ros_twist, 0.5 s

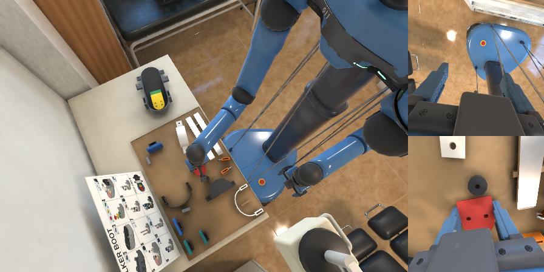R 461 -63 20, 0 0 -100, -100 0 0, 57. L 166 216 104, 0 0 -100, 0 -100 0, 94. Base. Camera 546 169 1121, -16 -30 -94, -87 50 -1

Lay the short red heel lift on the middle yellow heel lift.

right_twist: {linear: {x: -0.001, y: -0.001, z: 0.085}, angular: {x: 0.00, y: 0.00, z: 0.00}}
right_gripper: {position: 0.047}
left_twist: {linear: {x: 0.000, y: 0.000, z: 0.000}, angular: {x: 0.00, y: 0.00, z: 0.00}}
left_gripper: {position: 0.094}
cmd_vel: {linear: {x: 0.000, y: 0.000}, angular: {z: 0.000}}
